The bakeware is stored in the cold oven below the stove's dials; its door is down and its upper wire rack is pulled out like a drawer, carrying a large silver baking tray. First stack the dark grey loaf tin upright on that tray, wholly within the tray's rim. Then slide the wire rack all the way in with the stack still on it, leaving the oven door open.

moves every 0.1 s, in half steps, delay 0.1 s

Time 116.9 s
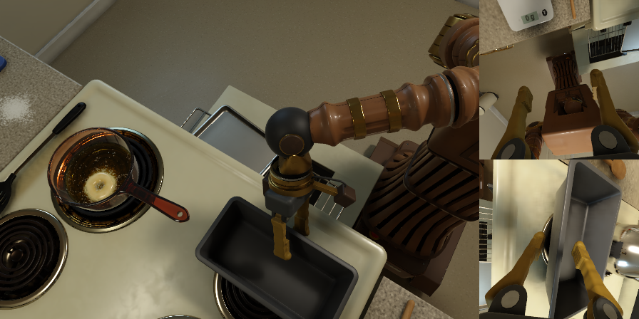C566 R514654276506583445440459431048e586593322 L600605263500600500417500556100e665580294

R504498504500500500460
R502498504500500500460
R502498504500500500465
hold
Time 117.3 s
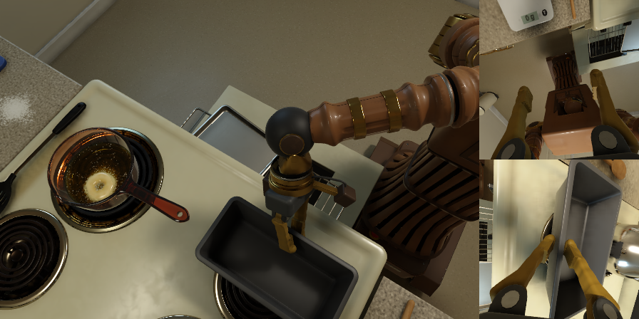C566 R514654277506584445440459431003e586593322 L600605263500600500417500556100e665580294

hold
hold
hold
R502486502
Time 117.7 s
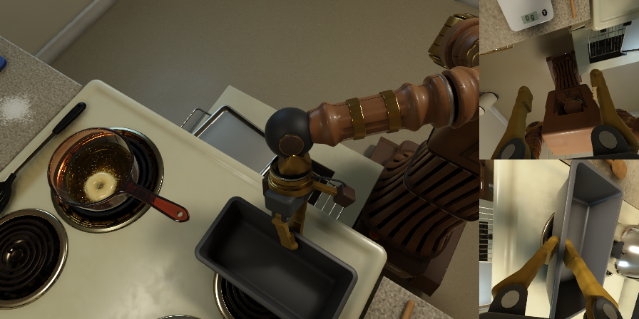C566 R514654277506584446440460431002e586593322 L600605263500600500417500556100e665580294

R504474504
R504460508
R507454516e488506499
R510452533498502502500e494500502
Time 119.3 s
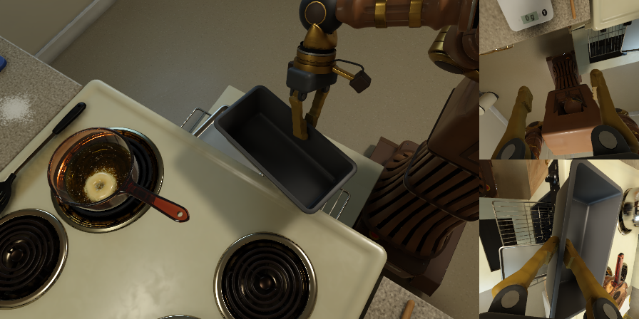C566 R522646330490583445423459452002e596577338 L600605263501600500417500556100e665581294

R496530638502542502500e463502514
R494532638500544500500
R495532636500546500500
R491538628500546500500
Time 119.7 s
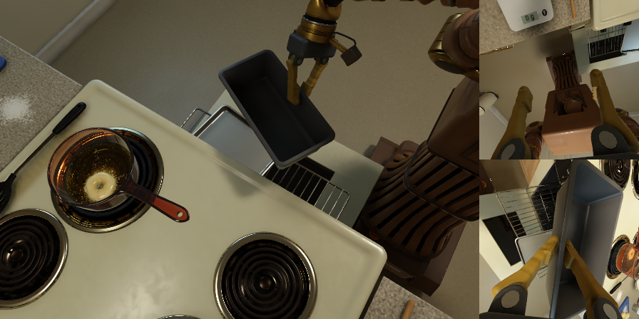C566 R520652353477583450413459472002e591575344 L600605263500600500417500556100e665581294

R488548615502546502500e443514513
R481562597502544502500
R476574579502544500500
R471588556502544500500
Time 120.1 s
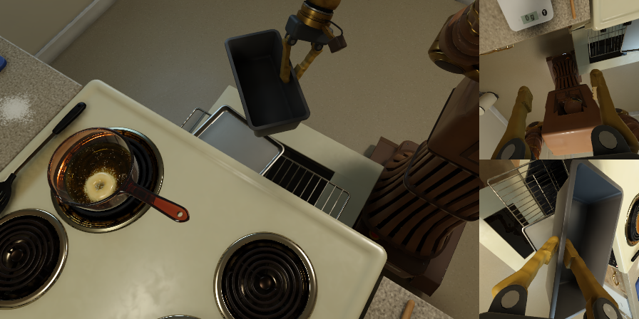C566 R517662369465583457409459496002e582575349 L600605263500600500417500556100e665580294

R466602540502542500500e423550482
R463612526502542502500e419562474
R459618518500542502500e418572469
R459620514500544502500
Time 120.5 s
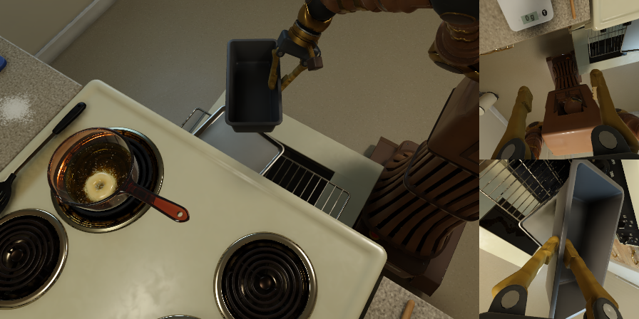C566 R510680374456584467410459518002e568583349 L600605263500600500417500556100e665580294

R459622512500544502500
R459620510502542500500
R461618510502540500500e434600458 L510504505
R463608510500538500500
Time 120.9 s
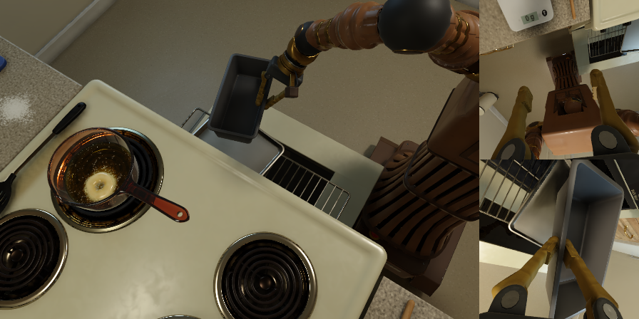C566 R503701375450584479417460539002e555597346 L600605263500600500417500556100e665581294

R469596508500534502500
R476580507500528502500
R482564507500522502500
R490540505
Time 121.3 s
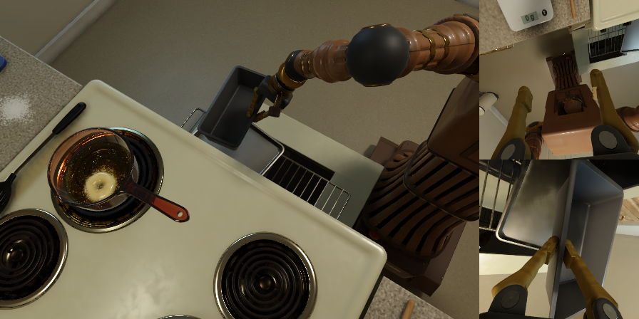C566 R498716376447584488425460553002e548609343 L600605263500600500417500556100e665580294

R496518504500508502500
hold
hold
hold
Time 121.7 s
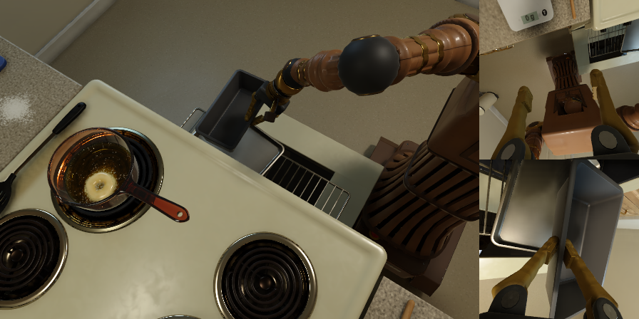C566 R497718376446584490427460556002e547612343 L600605263500600500417500556100e665580294

R502496502502500502500
hold
hold
hold
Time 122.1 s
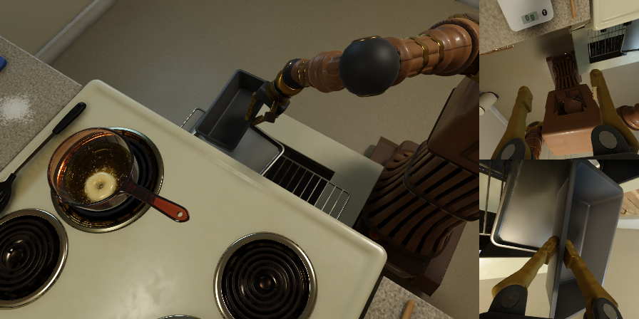C566 R497718376446584490427459555002e547612342 L600605263500600500417500556100e665580294

hold
hold
R500496502
hold
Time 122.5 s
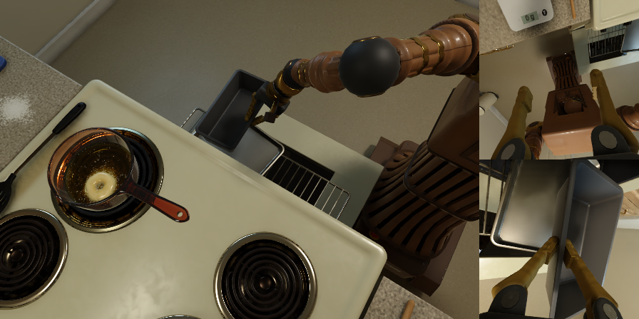C566 R497718376446584490427459555002e547612342 L600605263500600500417500556100e665580294

hold
hold
R494502494
R487512481
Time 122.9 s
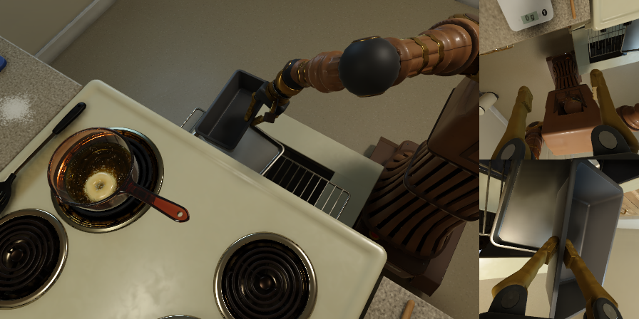C566 R496718375446584490427459556002e547612342 L600605263500600500417500556100e665580294

R478522469
R472528460
R467534450
R461540444
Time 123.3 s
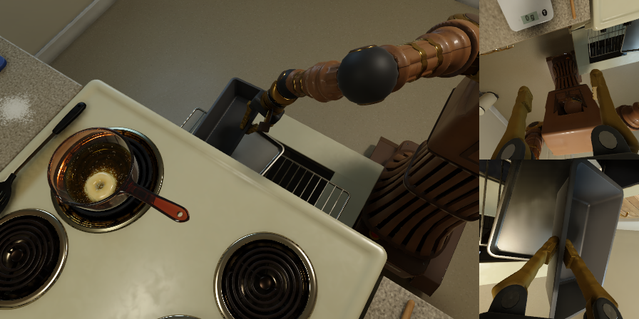C566 R492723369446584491427459556002e547616340 L600605263500600500417500556100e665580294

R459544440502498502500
R461546440
R467544446
R472542454
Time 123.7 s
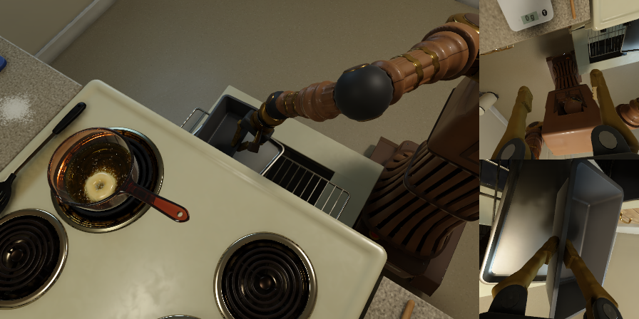C566 R485732359446584491427459555002e547623336 L600605263500600500417500556100e665580294

R480540469
R487536479
R493532490
R498526496
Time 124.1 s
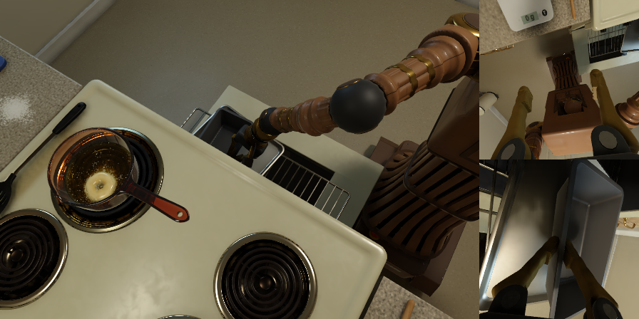C566 R482739354446584491427459555002e546630334 L600605263500600500417500556100e665580294

R502522500
R502518502500500500536
hold
hold
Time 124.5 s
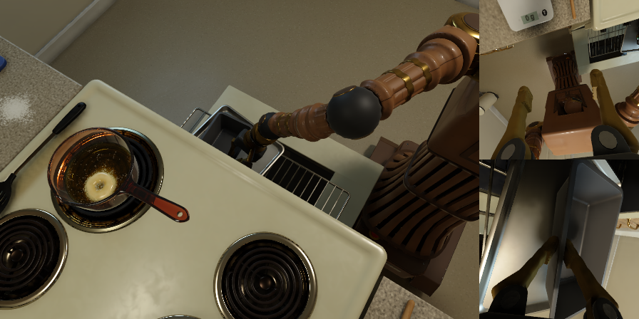C566 R481742353446584491427459555018e546633334 L600605263500600500417500556100e665580294

hold
hold
hold
hold
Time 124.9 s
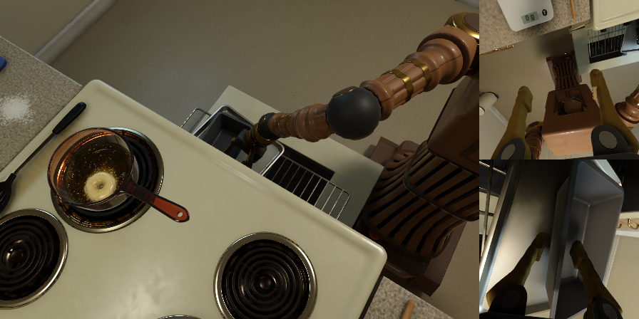C566 R481743354446584491427459555042e546634334 L600605263500600500417500556100e665580294

hold
hold
R504500500
hold
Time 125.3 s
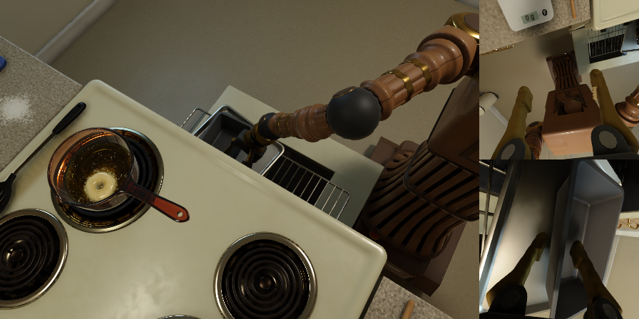C566 R481743354446584491427459555042e546634334 L600605263500600500417500556100e665580294

hold
hold
R508488502
R512476503
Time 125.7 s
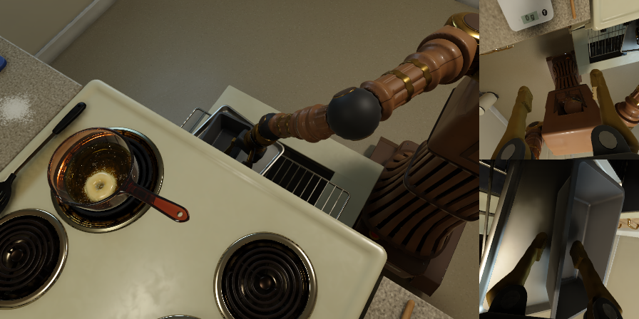C566 R482742353446584491427459555042e546633334 L600605263500600500417500556100e665580294

R516462503
R522456505498496500497
R532454506498492502500
R544458508498486502500
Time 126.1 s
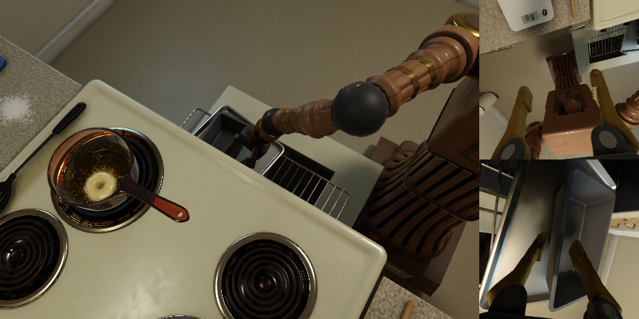C566 R485736354446583489426459554039e548627333 L600605263501600500417500556100e665580294

R556466509500480504500
R566478510498472504493
R575490512498466506500
R583500513498462506496
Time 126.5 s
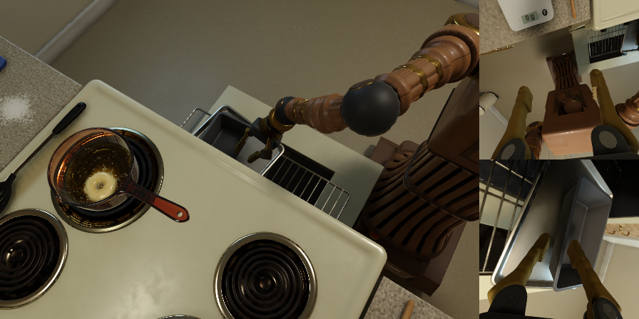C566 R495731355446582481420457543032e550625331 L600605263501600500417500556100e665580294

R589506513498458508500
R591510513498456508495e499552486
R593512513496454508500e494560492
R593512515496454508496
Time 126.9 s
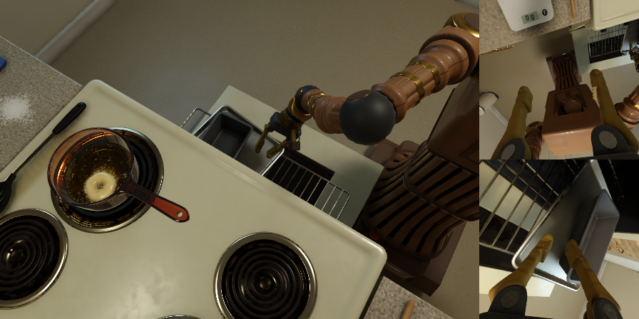C566 R510733357449579467414454523023e549633329 L600605263500600500417500556100e665580294

R595512515496454508500
R595512515496456508496
R593514513496456506500
R589516513498454506496
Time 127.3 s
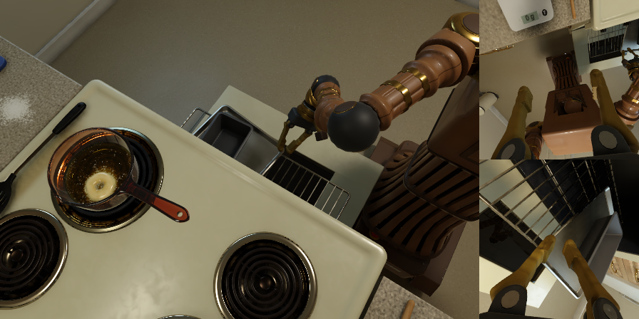C566 R526735360456576453413450501015e546644332 L600605263500600500417500556100e665581294

R581524512498454506500e495566514
R572532510496454508500e489556521
R558542507496456508500e486548531
R546552505496456508496e486542535
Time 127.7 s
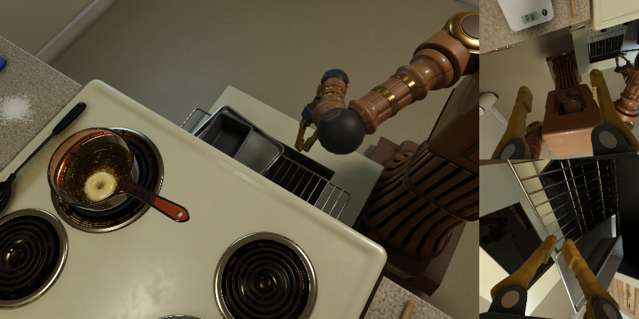C566 R538740361466574441418446480010e543656337 L600605263500600500417500556100e665580294

R530564504498456506500e486536539
R518570501498456506495e492538532
R510570501498460506500
R506562498498466506500
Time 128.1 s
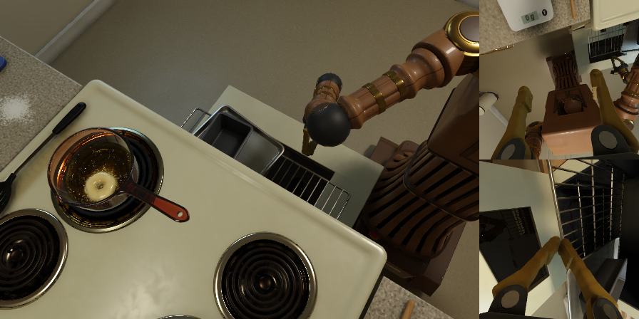C566 R541751361479571433428442461000e541664345 L600605263500600500417500556100e665580294

R504554498498472504500
R502544500500478504500
R502528502500486502500
hold
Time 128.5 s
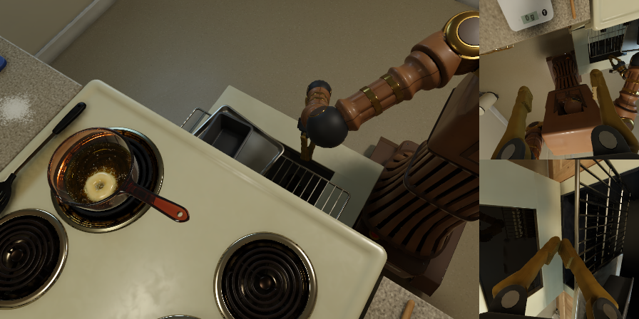C566 R542759361487570430436440452000e542671347 L600605263500600500417500556100e665580294

R502502502
hold
hold
hold
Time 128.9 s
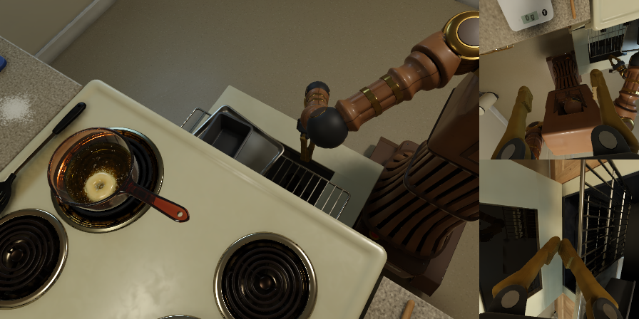C566 R542760361488570430436440451000e543671347 L600605263500600500417500556100e665580294

hold
R500500500
hold
hold
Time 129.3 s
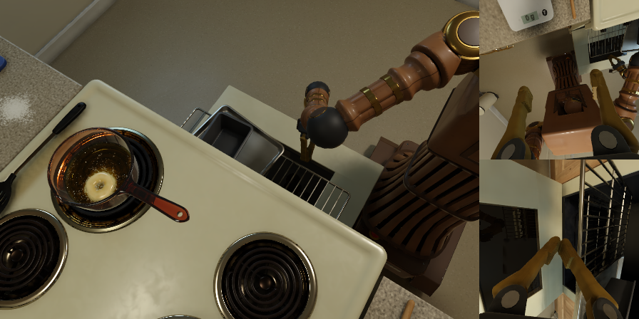C566 R542760361488570430436440451000e543671347 L600605263500600500417500556100e665580294

hold
R496498496
R491498487
R483498475e508482470
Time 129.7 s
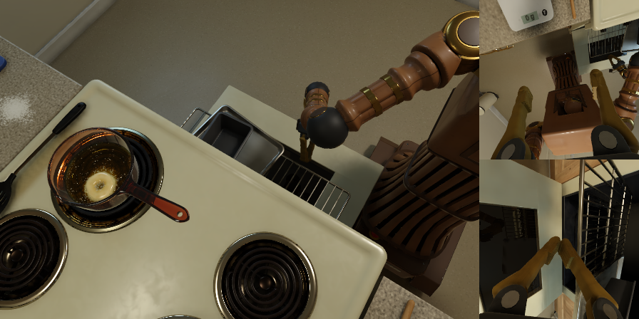C566 R541759360488570430436440452000e542670346 L600605263500600500417500556100e665580294

R476500465e510478464
R468500454e512474459
R461498442
R452498429
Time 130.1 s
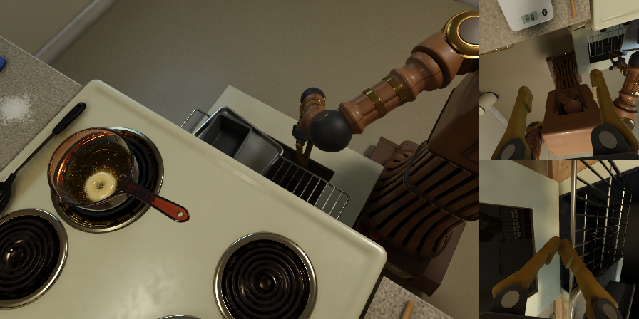C566 R536760353488571430436441451000e544667342 L600605263500600500417500556100e665580294

R446498423
R444498419e516466457
R444498417e518472459
R444496417e520474459
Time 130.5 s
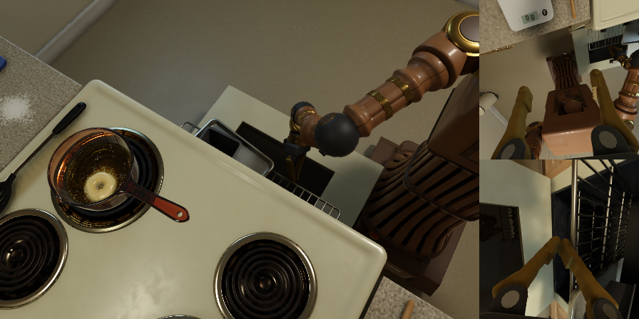C566 R527760340488571430436441451000e545661336 L600605263500600500417500556100e665580294

R444496417e516478469
R444496417e518480469
R444496417e515488475
R444494417e517494475
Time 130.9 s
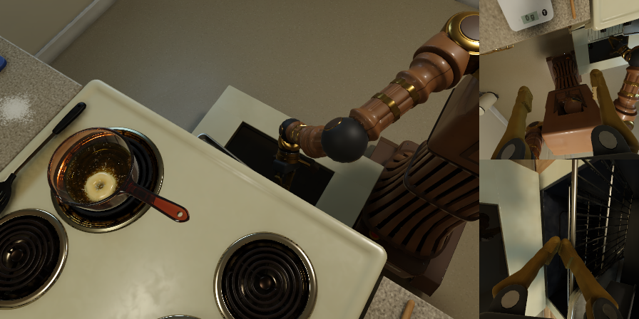C566 R518760326488571430436441451000e548658332 L600605263500600500417500556100e665581294

R444494417
R444494417
R444494419
R448494423
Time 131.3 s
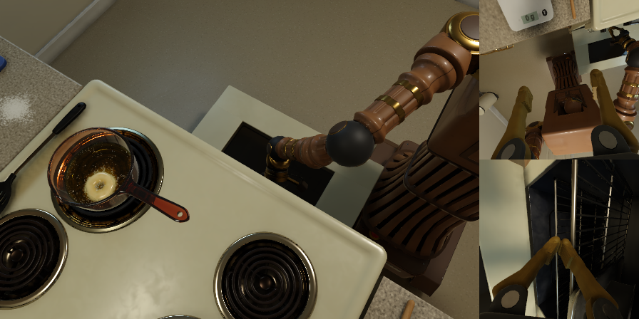C566 R509760312488571430436441451000e549656329 L600605263500600500417500556100e665581294

R454494431e508524494
R461494442
R468496454
R478496465
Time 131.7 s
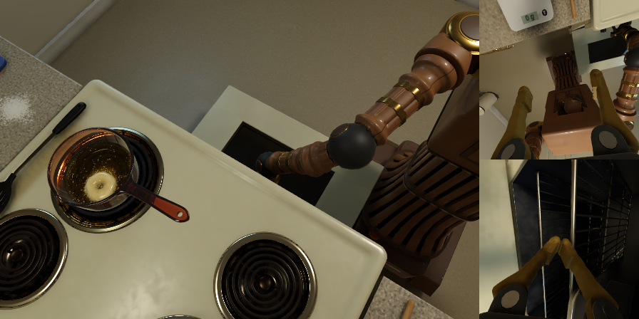C566 R502760301488571430436441451000e550658328 L600605263500600500417500556100e665581294

R483496475
R489496483
R493496488
hold
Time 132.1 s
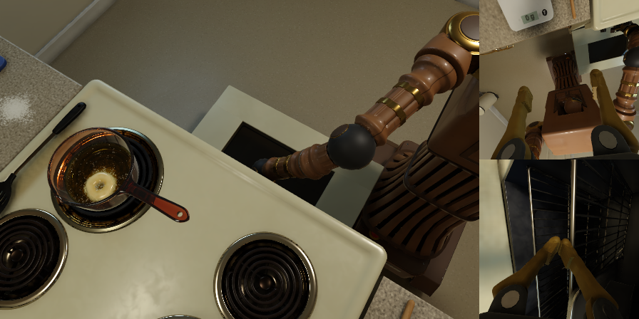C566 R500760298488571430436441451000e550658329 L600605263500600500417500556100e665581294

hold
hold
hold
R504496504500500500510
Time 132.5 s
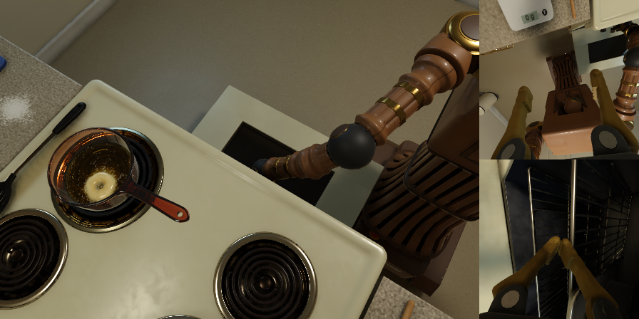C566 R499760298488571430436441451000e550658329 L600605263500600500417500556100e665581294

R515496519500500500509
R528496540e504504498
R539492556498500502514e500506500
R552498575e500502502
